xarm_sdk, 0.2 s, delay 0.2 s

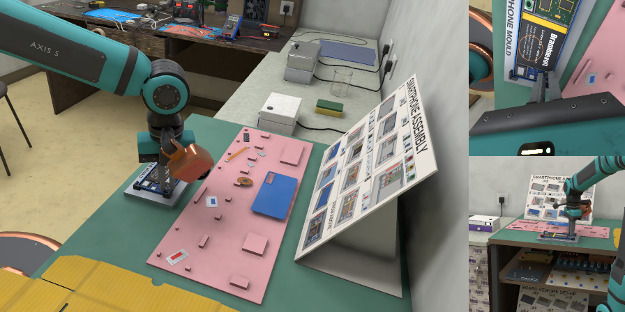R 461 236 34, 0 0 -100, 86 52 0, 9. Camera 749 -311 523, -21 81 -55, 95 31 9
arm.set_servo_cartesian([461.0, 236.5, 33.9, 179.9, 0.1, 121.0])
arm.set_gripper_position(67)

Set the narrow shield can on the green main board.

arm.set_servo_cartesian([460.8, 236.2, 36.7, 179.9, 0.1, 121.0])
arm.set_gripper_position(98)
